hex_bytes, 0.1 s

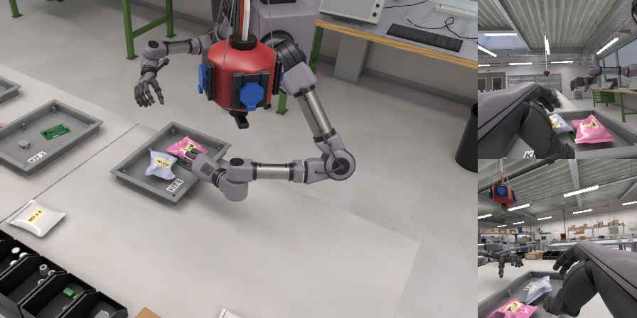R -270 967 1507, 47 59 -66, -49 -45 -75, 50, tips 15 14 125, 23 79 126, 5 79 125, -14 80 122, -35 80 109. L -75 1023 1218, -24 60 76, 79 57 -21, 72, tips 15 -3 125, 24 -90 125, 5 -90 125, -15 -90 122, -37 -90 109. Base. Camera 1135, 4 64 77, 100 -6 0

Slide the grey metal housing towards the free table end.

8008008008008008007AB8008008008008008008008008008008008008008008007EB81A81B7F67EE81C402800800800800800800800800800800800800800800800800800800
